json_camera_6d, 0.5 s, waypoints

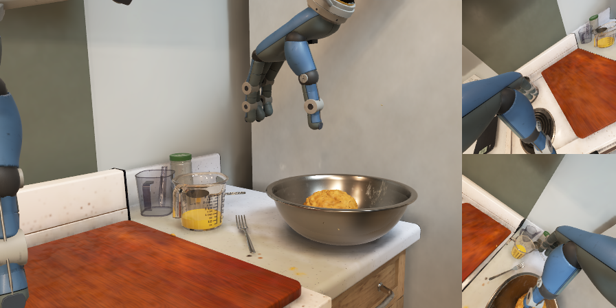R 107 -83 917, 3 97 23, -71 -14 69, 135, tips 27 -6 198, 37 155 200, 7 155 200, -22 155 194. L -239 92 405, 3 98 17, 72 10 -69, 154, tips 26 17 196, 37 -167 198, 7 -168 200, -22 -169 194. Camera 345, -3 -99 -17
{"right": {"position": [0.107, -0.083, 0.917], "rotation": [-0.703, 0.184, -0.687, -0.711, -0.142, 0.689], "gripper": 0.135, "thumb": [0.027, -0.006, 0.198], "index": [0.037, 0.155, 0.200], "middle": [0.007, 0.155, 0.200], "ring": [-0.022, 0.155, 0.194]}, "left": {"position": [-0.239, 0.092, 0.405], "rotation": [0.698, -0.144, 0.702, 0.715, 0.096, -0.692], "gripper": 0.154, "thumb": [0.026, 0.017, 0.196], "index": [0.037, -0.167, 0.198], "middle": [0.007, -0.168, 0.200], "ring": [-0.022, -0.169, 0.194]}}

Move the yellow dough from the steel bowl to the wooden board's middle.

{"right": {"position": [0.180, 0.007, 0.931], "rotation": [-0.715, 0.379, -0.587, -0.696, -0.309, 0.648], "gripper": 0.120, "thumb": [0.027, 0.006, 0.200], "index": [0.037, 0.147, 0.200], "middle": [0.007, 0.151, 0.200], "ring": [-0.022, 0.154, 0.194]}, "left": {"position": [-0.239, 0.092, 0.405], "rotation": [0.698, -0.143, 0.702, 0.716, 0.098, -0.692], "gripper": 0.154, "thumb": [0.026, 0.017, 0.196], "index": [0.037, -0.167, 0.198], "middle": [0.007, -0.168, 0.200], "ring": [-0.022, -0.169, 0.194]}}
